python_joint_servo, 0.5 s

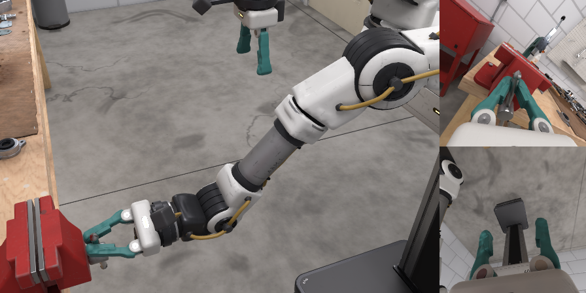R joints -11 9 -1 116 0 55 10, 409 -118 1050, 0 0 -100, 0 -100 0, 72. L joints -19 87 -5 55 24 -53 14, 730 46 890, 100 1 0, 1 -92 39, 2. Torso joints 685. Camera 704 518 1396, -27 -75 -61, -94 35 -1
right.servo_j([-0.193, 0.151, -0.018, 2.033, 0.003, 0.958, 0.173])
right.gripper.move(0.072)
left.servo_j([-0.325, 1.515, -0.092, 0.963, 0.413, -0.925, 0.242])
left.gripper.move(0.002)
torso.move(0.685)

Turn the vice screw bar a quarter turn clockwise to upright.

right.servo_j([-0.194, 0.149, -0.018, 2.034, 0.003, 0.958, 0.174])
left.servo_j([-0.430, 1.516, -0.212, 0.969, 0.533, -0.899, -0.127])
left.gripper.move(0.000)
